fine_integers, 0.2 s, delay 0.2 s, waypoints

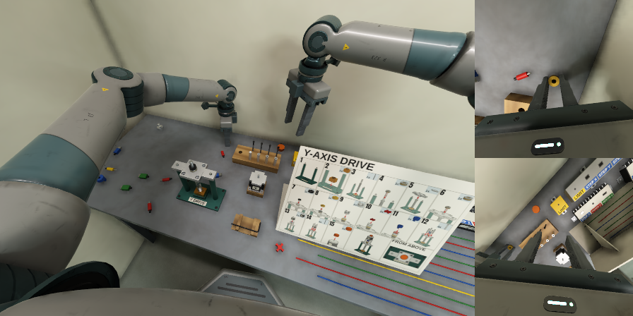R 625 -108 1006, 0 0 -100, -87 -50 0, 61. L 726 150 792, -1 0 -100, 98 19 0, 26. Base. Head 9 50. Camera 133 12 1397, 63 10 -77, 15 -99 0
62524,-10845,100627,27195,-15721,12,6059,72628,15030,79217,-19986,-24155,8,2619,0,0,0,1513,8721

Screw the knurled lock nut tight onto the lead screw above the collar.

62504,-10906,100719,27220,-15710,-172,6059,72608,15021,81220,-20027,-24106,28,0,-32,1,0,1513,8697
